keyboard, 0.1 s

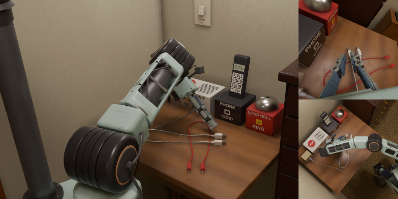R 162 662 1088, 53 71 -47, -21 -42 -88, 18. Camera 707, -3 46 89, 100 7 0

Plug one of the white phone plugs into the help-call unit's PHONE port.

> d2 f1
